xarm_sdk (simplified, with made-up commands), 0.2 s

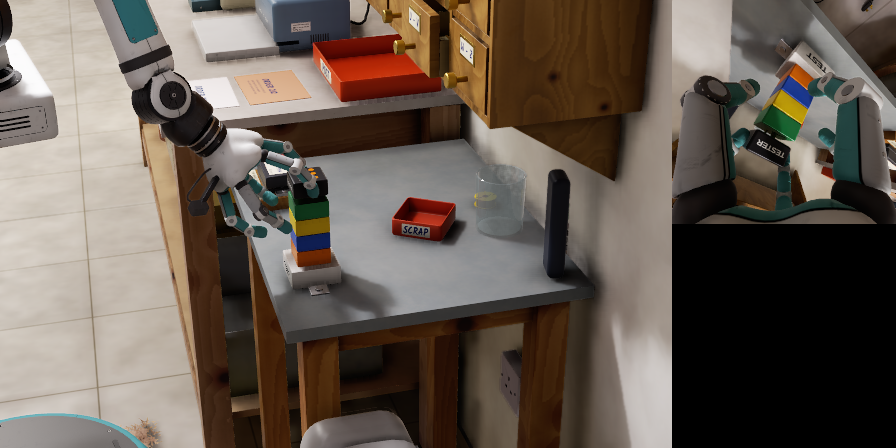R 446 -363 132, 65 -15 -74, 39 91 16, 97, tips 0 -56 147, 53 -17 147, 33 46 147, -33 46 147, -53 -17 146. Base. Camera -78 -1810 872, 35 82 -45, 92 -40 -3
arm.set_servo_cartesian([446.2, -362.8, 132.3, 167.7, 40.4, 148.6])
arm.set_gripper_position(521)
arm.move_thumb(0.0, -56.3, 146.7)
arm.move_index(53.2, -17.4, 146.6)
arm.move_middle(33.3, 45.7, 146.7)
arm.move_ring(-33.2, 45.7, 146.7)
arm.move_little(-53.1, -17.4, 146.3)
base.move(0.0, 0.0, 0.0)

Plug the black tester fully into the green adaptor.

arm.set_servo_cartesian([446.0, -363.1, 130.1, 167.8, 40.4, 148.7])
arm.set_gripper_position(582)
arm.move_thumb(0.0, -65.3, 146.7)
arm.move_index(61.2, -20.4, 146.6)
arm.move_middle(38.3, 52.7, 146.7)
arm.move_ring(-38.2, 47.7, 145.7)
arm.move_little(-61.1, -17.4, 146.3)
base.move(0.1, 0.0, 0.0)
